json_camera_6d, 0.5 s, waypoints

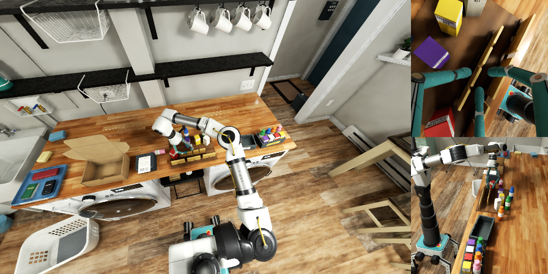R -118 85 943, 38 48 79, 23 78 -58, 31, tips 0 -22 199, 19 11 200, -19 11 200. Camera 1935, 0 -59 -80
{"arm": {"position": [-0.118, 0.085, 0.943], "rotation": [0.896, -0.403, -0.185, 0.230, 0.779, -0.583], "gripper": 0.031, "thumb": [0.000, -0.022, 0.199], "index": [0.019, 0.011, 0.200], "middle": [-0.019, 0.011, 0.200]}}

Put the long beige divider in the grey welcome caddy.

{"arm": {"position": [-0.117, 0.107, 0.974], "rotation": [0.893, -0.406, -0.194, 0.230, 0.783, -0.578], "gripper": 0.031, "thumb": [0.000, -0.022, 0.199], "index": [0.019, 0.011, 0.199], "middle": [-0.019, 0.011, 0.199]}}
